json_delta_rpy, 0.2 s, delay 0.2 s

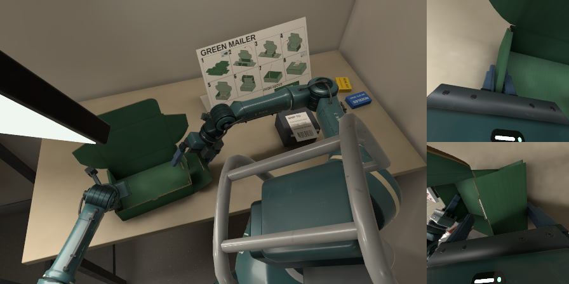R 463 -37 69, 19 54 -82, -26 -78 -58, 110. L 563 201 26, 50 -16 -85, -32 -95 0, 14. Base. Camera 20 175 857, 47 -33 -82, -65 -76 -7

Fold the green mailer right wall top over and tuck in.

{"right": {"position": {"x": 4.0, "y": 13.2, "z": 13.4}}}
